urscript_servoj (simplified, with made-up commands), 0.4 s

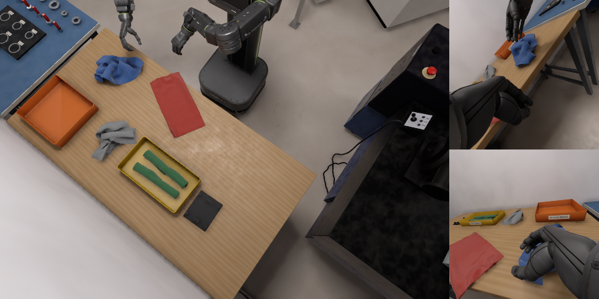R joints 109 83 -122 116 -86 18 -126, 508 -262 941, 13 76 -64, 98 -17 0, 35, tips 13 15 104, 18 62 105, 4 63 105, -11 63 102, -23 64 92. L joints 102 0 -113 121 45 -74 111, 372 -117 865, 7 -3 -100, -91 40 -7, 0, tips 10 -35 102, 21 -46 107, 3 -48 105, -11 -46 103, -24 -47 93. Torso joints 650. Base. Camera 998 574 2095, -24 -16 -96, -55 84 0
right: servoj([1.8991, 1.4566, -2.1312, 2.0284, -1.5077, 0.3156, -2.1934])
right: rq_move(145)
right: set_thumb([0.013, 0.015, 0.104])
right: set_index([0.018, 0.062, 0.105])
right: set_middle([0.004, 0.063, 0.105])
right: set_ring([-0.011, 0.063, 0.102])
right: set_little([-0.023, 0.064, 0.092])
left: servoj([1.7802, 0.0065, -1.9736, 2.1095, 0.7932, -1.2861, 1.9372])
left: rq_move(255)
left: set_thumb([0.010, -0.035, 0.102])
left: set_index([0.021, -0.046, 0.107])
left: set_middle([0.003, -0.048, 0.105])
left: set_ring([-0.011, -0.046, 0.103])
left: set_little([-0.024, -0.047, 0.093])
set_torso([0.650])
set_base([0.000, 0.000, 0.0000])

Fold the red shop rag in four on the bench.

right: servoj([1.8992, 1.4569, -2.1310, 2.0282, -1.5068, 0.3152, -2.1944])
right: set_thumb([0.012, 0.015, 0.104])
right: set_index([0.018, 0.063, 0.105])
right: set_middle([0.003, 0.063, 0.105])
right: set_ring([-0.011, 0.062, 0.103])
left: servoj([1.7245, 0.1275, -2.1503, 2.2343, 0.3034, -1.3154, 2.0728])
left: rq_move(123)
left: set_thumb([0.010, -0.012, 0.103])
left: set_index([0.020, -0.067, 0.107])
left: set_middle([0.003, -0.065, 0.105])
left: set_ring([-0.011, -0.066, 0.102])
left: set_little([-0.024, -0.068, 0.091])
set_base([0.000, 0.000, 0.0001])
